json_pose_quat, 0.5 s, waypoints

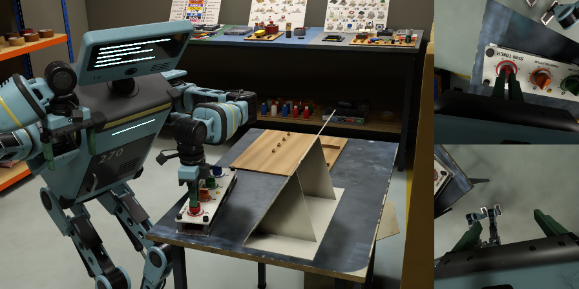R 337 -317 264, 0 -1 -100, 0 -100 1, 109. L 494 -50 80, 0 0 -100, -47 88 0, 9. Base. Camera 1451 -956 776, -64 67 -37, 74 68 -4
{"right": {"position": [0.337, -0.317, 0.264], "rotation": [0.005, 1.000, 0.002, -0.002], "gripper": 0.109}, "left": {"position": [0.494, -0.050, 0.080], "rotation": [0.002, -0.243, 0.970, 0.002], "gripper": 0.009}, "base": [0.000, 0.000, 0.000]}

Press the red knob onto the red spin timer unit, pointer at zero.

{"left": {"position": [0.494, -0.050, 0.068], "gripper": 0.000}}
